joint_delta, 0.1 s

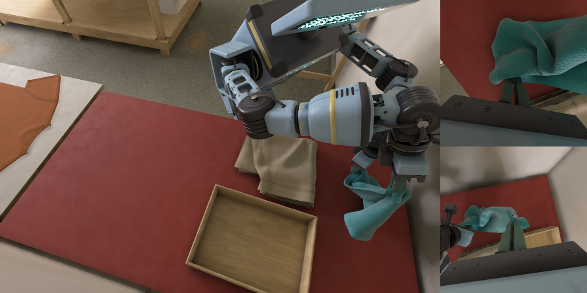R joints 145 26 -81 66 86 -93 -2, 677 -187 323, 44 5 -90, 61 -75 26, 4. L joints 124 1 -85 67 85 -93 72, 578 -39 81, 7 1 -100, 11 -99 0, 6. Torso joints 323. Base. Camera 635 -651 833, -45 27 -85, 52 85 0

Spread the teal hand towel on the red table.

R506502503501498496522502 L533509503517515486503501 T501 B500500500
